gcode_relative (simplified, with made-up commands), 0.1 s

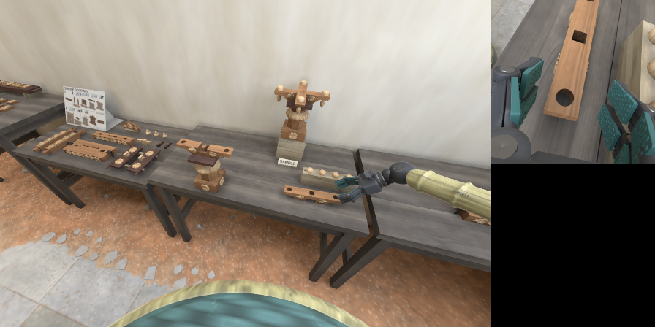R 726 -332 74, 5 72 -69, 100 -7 1, 74. Base. Head 9 43. Camera 133 12 734, 73 12 -68, 16 -99 0

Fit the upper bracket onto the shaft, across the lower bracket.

G91 G1 X-0.7 Y3.3 Z-7.3
